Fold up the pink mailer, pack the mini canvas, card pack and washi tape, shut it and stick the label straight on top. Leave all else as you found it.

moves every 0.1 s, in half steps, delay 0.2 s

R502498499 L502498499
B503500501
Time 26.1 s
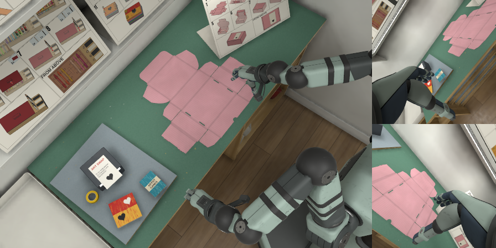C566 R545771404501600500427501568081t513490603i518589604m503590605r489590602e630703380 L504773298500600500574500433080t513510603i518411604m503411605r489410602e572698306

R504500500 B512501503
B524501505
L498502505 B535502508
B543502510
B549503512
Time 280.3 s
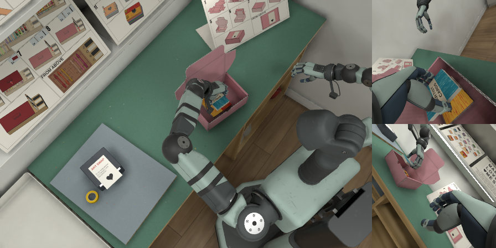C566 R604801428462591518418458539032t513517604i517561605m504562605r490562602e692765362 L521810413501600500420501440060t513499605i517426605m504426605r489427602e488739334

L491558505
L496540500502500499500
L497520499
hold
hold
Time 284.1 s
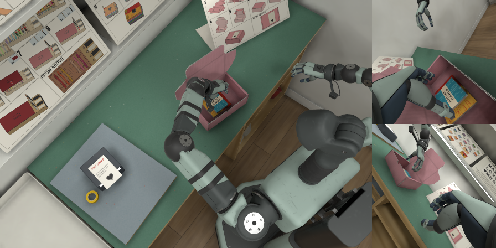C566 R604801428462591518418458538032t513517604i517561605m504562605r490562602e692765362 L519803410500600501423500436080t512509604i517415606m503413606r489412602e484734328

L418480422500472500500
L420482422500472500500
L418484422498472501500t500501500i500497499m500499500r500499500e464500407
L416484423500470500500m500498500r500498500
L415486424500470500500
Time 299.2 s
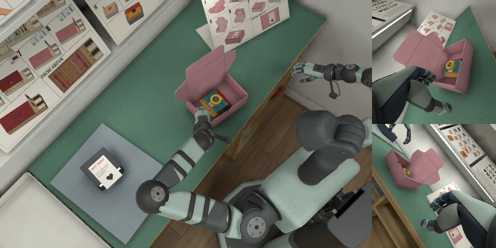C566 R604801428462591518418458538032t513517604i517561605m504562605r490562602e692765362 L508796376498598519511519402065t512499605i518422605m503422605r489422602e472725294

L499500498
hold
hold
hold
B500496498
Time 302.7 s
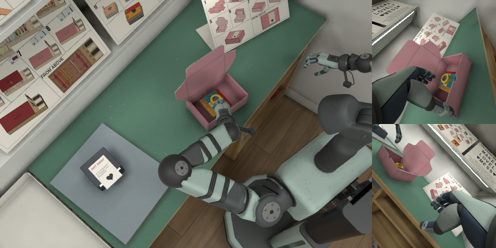C566 R616799437461592504422465551046t513510604i517569605m504569605r490569602e705763377 L525796386497598521515521403069t513502605i518422605m503419605r489419602e486722311

R452482508462504506500 L502498493502492499500t500489500i500511500m500511500r500511500
R452482508463504504500 L500498496503492501500t500489500i500511500m500511500r500511500
R452484508463504504500 L500500496501492502500t500490500i500505500m500505500r500505500
R450484509463504504500 L500500496500492500500t500497500i500504500m500505500r500505500
R452484508464504506500 L501500497502492499500t500497500m500504500r500503500
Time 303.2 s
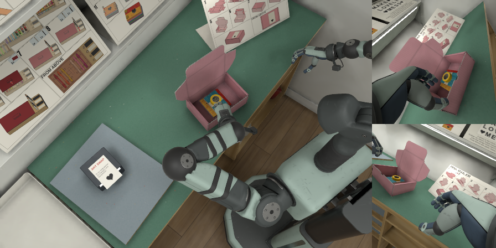C566 R603795439457586474425482564048t513509604i517570605m504570605r489570602e697760395 L525796386495597522522522405037t513486605i518438605m503435605r489435602e490718315

R452484508464504506500 L499498498502492499500t500497499i500503499m500502499r500503500
R452484508461504504500 L499498498503492501500t501484497i500509498m500504499
R452486508461504504500 L499500498501492502500t500498500i500499500m500501500
R452486508464506506500 L502502499500492500500t500493499i500503500m500503500
R453486506464506506500 L500500500502492499500t499506501i500495501m500500501
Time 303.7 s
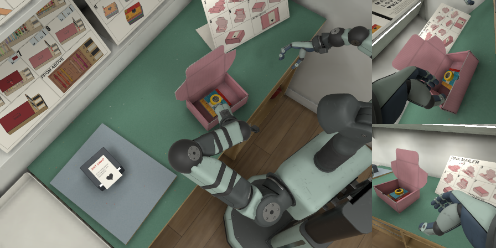C566 R590791441452571448428503569048t513509604i517570605m504570605r489570602e687757408 L525796386493597522528523407021t514476603i518444604m504440605r489439602e494715320

R453486506463504504500 L500498500502492499500
R451486506463504504500 L499500498501492502500m500499500
R453486506463506504500 L501500497501492502500
R457488506462506502500 L504502499502492499500
R463488504464508497500t500498500i500502500m500501500r500502500 L503502497502492499500
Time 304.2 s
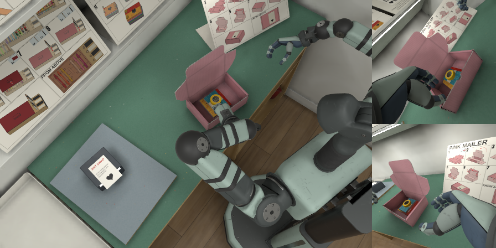C566 R577787443447548430431524568048t513509604i517570605m504570605r489570602e677755417 L525797386491597522535524410029t512481604i518440605m504440605r489439602e500712325

R467490502465510492500t500495500i500505500m500505500r500505500 L501502497500492500500
R471490503465512488500t500494500i500506500m500506500r500506500 L501502497500492500500
R475492503466512485500 L503502497500492500500
R477492502468512484500 L503502497501492502500
R479492502468510484500 L503502497503492501500
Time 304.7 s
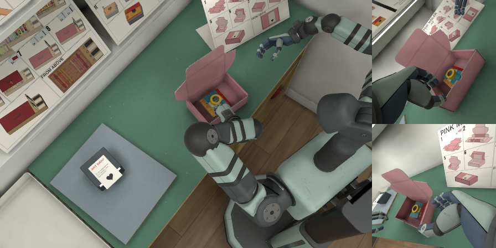C566 R569784445443528423440551562059t513504604i518575605m504575605r489576602e668754423 L526797386490597522542525412029t512481604i518439605m504440605r489439602e505710329

R481492501473510485500 L503502497502494499500
R489496498483506489500 L502502495500496500500
hold
hold
hold
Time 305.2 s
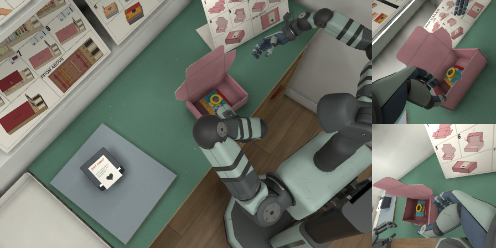C566 R565783445440518422450568554060t513503604i518576605m504576605r489576602e662752425 L526798386488597522546525415029t512481604i518439605m504440605r489439602e510708333

hold
hold
R497498499
hold
hold
R499498498497502499500 L499500498
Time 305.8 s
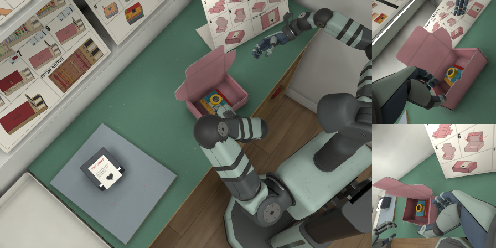C566 R565783445440519422450567554060t513503604i518576605m504576605r489576602e662752425 L526798386488597522546525415029t512481604i518439605m504440605r489439602e510708333

R493496498488506492500 L501504504500498500500
R485494499477508485500 L504508509499494498500
R481494501469510482500e461496515 L504510511499492498500
R483494500469512480500e458498512 L504510511500492500500
R485494499469512480500e459492512 L504510511500492500500e530498523
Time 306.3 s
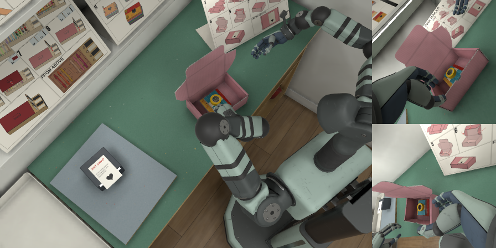C566 R563782446437513423459579546060t513503604i518576605m504576605r489576602e657751427 L527799388488597522549525416029t512481604i518439605m504440605r489439602e512709336

R485492499469512480500 L504510511500492500500e533496519
R483492500469512480500 L504510509500492500500
R483492500470512479500 L504510509499492498500
R482494498469512480500 L502512510497494499500
R482494498469510480500 L501514508497496497500
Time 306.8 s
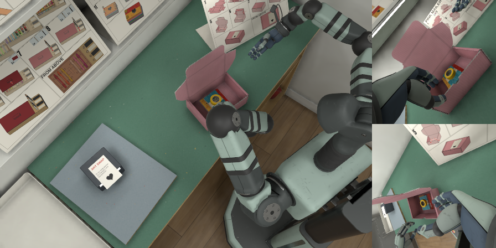C566 R558780447431504428479595525060t513503604i518576605m504576605r489576602e647749429 L528802392487597520554524420029t512481604i518439605m504440605r489439602e519709341

R484494498469510480500 L500516506495496498500
R484492498470512479500 L500516504494498496500
R485492499470512479500e455478500 L500516504494498496500
R485490499469510482500e456474498 L498516505496498495500
R484492498469510482500 L498516505494498496500
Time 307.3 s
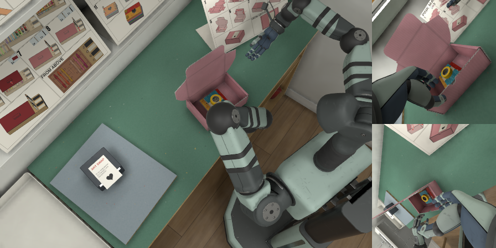C566 R554779448423498436498600498060t513503604i518576605m504576605r489576602e636744430 L528807394489598515558519420029t512481604i518439605m504440605r489439602e519712344

R484494498469512480500 L500516504494498496500t500498500i500501500m500501500r500501500
R482494498470512479500 L500518504494498496500t500499500i499500500m499500500r500504500
R484492498470512479500 L499518503494498496500t501488498i500506499m500503499
R484492498469512480500 L499516503496500495500t500499500i500501500m500501500r500501500
R484492498469512480500 L498518501496500495500t500499500i500501500r500501500
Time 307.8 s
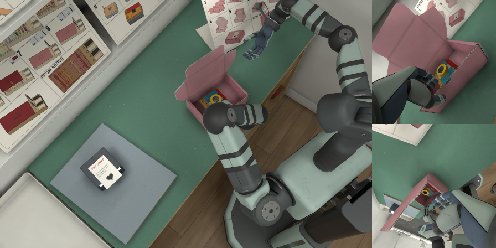C566 R549777449416495445514594470060t513503604i518576605m504576605r489576602e624740428 L527811396492599510560512421025t513478604i517441605m503440605r489442602e516716345

R484492498469510482500 L498518501494500496500t501487496i500508498m500504499
R484492498469510482500 L498518501493500494500t500501500i500500501m500501500
R484494498469512480500 L499520498493500494500t500498500i500501500m500501500
R484492498470512479500 L497518499494500496500t499508502i500497501m500500501
R484492498469512480500e482516498 L500518500494500496500
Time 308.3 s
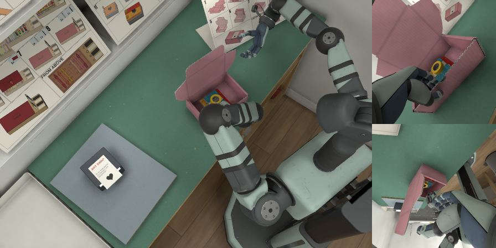C566 R545775450410497456525578443060t513503604i518576605m504576605r489576602e613740426 L527817397497600504560505420017t513473603i518444605m503443605r489443602e513720346

R486492497471510481500e491516504 L500516500494500496500
R493494498481508490500 L499510498497500497500
hold
R500500496500500500500
hold
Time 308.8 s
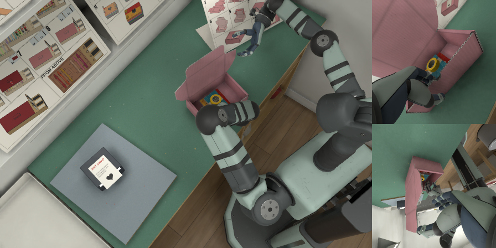C566 R542774451407500463529562427060t513503604i518576605m504576605r489576602e611742426 L527820397500600500560500420021t512477604i518444605m503443605r489443602e512722347

hold
R500498496
hold
hold
R502498493
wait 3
R495498491 Lt500497500i500503500m500503500r500503500
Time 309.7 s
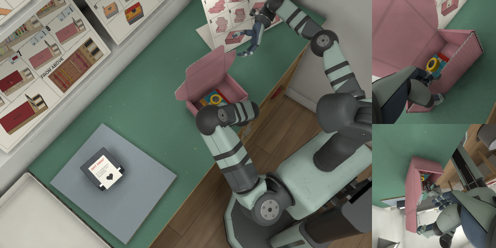C566 R542774451407500462529562427060t513503604i518576605m504576605r489576602e611742426 L527820397500600500560500420021t512477604i518444605m503443605r489443602e512722347

R488498485 Lt500496500i500505500m500505500r500504500
R483498483 L502500499t500496500i500505500m500505500r500505500
R483498483 Lt500496500i500505500m500505500r500505500
R483498483 Lt500497500i500505500m500505500r500505500
R483500483 Lt500497500i500505500m500505500r500505500
R483500483 Lt500496500i500505500m500505500r500505500
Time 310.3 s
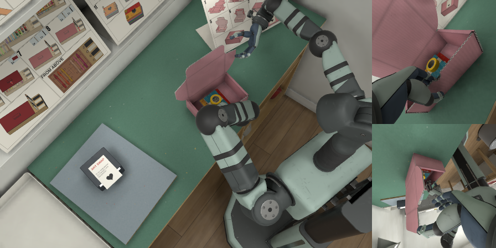C566 R538774448407500463529562427060t513503604i518576605m504576605r489576602e609742425 L527820397500600500560500420010t512473604i518450605m503450605r489449602e512722347

R485498482 L502498499i500501500m500506500r500505500
R485498482 Lt500496500m500501499r500505500
R485498482 Lt500496500m500499499r500504500
R483498483 Lt501494498i500505498m500504498r500504500
R483498483 Lt503478490i499515494m501509497r501504498
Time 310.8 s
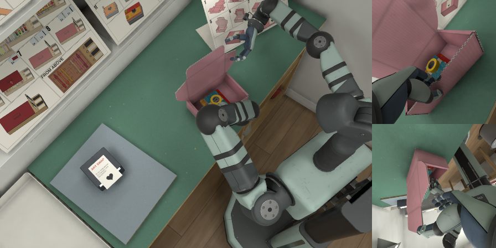C566 R534774445407500462529562427060t513503604i518576605m504576605r489576602e606743424 L527820397500600500560500420002t512469605i518453606m503455605r489456602e512722347

R485498482 L500500500500498500500t506465478i498522489m501513494r502507497
R485498484 Lt507462473i498522487m501513493r502508496
R485498484 L502506499t506461473m500513493r501506497
R483500483 L501514497t506462473i498522487
R483500483 L500522496
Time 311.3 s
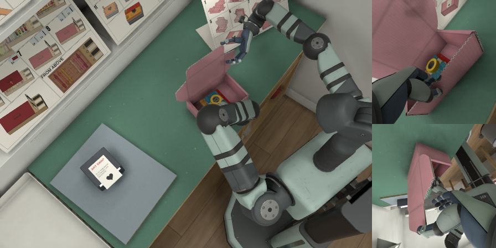C566 R529774442407500462529562427060t513503604i518576605m504576605r489576602e604743423 L527820397500600500561500420000t513466604i518457604m504457605r490457602e513722348

R484500487t500502500i500497500m500498500r500498500 L500528496
R491502493513500506500t500506500i500494500m500495500r500495500 L500528496
R497504497526500511500r500495500e517498504 L500528496
R502504499533500513500t500501500i500498500m500499500r500496500e533502513
R504504499536500514500t500510499i500494500m500497499e541516518
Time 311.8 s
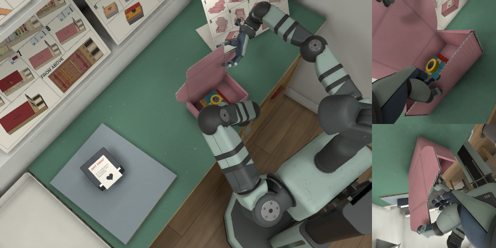C566 R526774438407500462528567431054t513506604i517572605m504573605r489573602e603743423 L527821398499600502560502420000t513466604i517457604m504458605r490458602e513723348

R504504500536500514500t500501500i500499500m500498500e557530525
R505504502537500513500t500506500i500497500
R505500502537500513500t500497500i500502500
R503500501536500514500e563520518
R500502500536500514500
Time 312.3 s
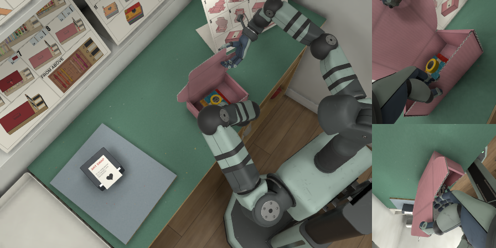C566 R527775439408500462518588457044t513512604i517568605m504570605r489570602e617751429 L527821398499600501560502420000t513466604i517458604m504458604r490458602e513723348

R502504499536500514500
R502504499536502514500
R504504499534502515500t498500500
R504506500536500514500i502500501
R503506501536500516500
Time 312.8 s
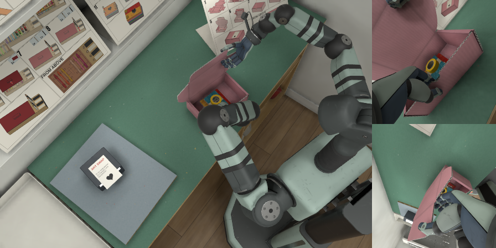C566 R528776438407500462506599487049t515508604i516569605m504570605r489570602e630755431 L527821398499600501560502420000t513466604i517458604m504458604r490458602e513723348

R503508501536502516500t495501500
R504512500536502516500
R503516501537502513500t493502500i503502500
R503520501537502513500i503503500
R501528502535502512500t492503500i504505500
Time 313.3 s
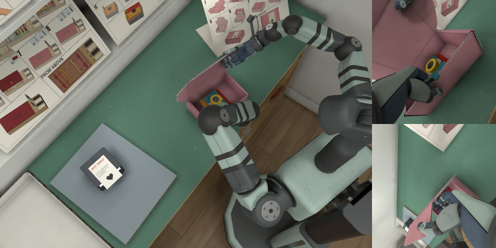C566 R529777438408499462492598518048t516507604i516567606m504570605r489570602e639759431 L527821398499600501560502420000t513466604i517458604m504458604r490458602e513723348

R501536502530500510500i504507500
R497546503t493504500i504508500
R495548504503500501500i503508500
R495538504t495506500i502508500
Rt497503500i500502500m500499500r500499500
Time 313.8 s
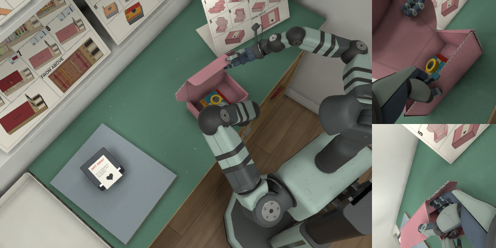C566 R530784438408500462484590540050t512506605i519567606m504570605r489570602e644764430 L527821398499600501560502420000t513466604i517458604m504458604r490458602e512723348

R498512501499500498500t500508499i499495499m500497499r500495500
Rt501516498i499490498m500495499r500492500
R500506496t501520497i499490498m500495499r500494500
R514494480506500500500t501514499i499497500m500499500r500499500
R526482466510500503500t500500501i500509501m500505500r500507500
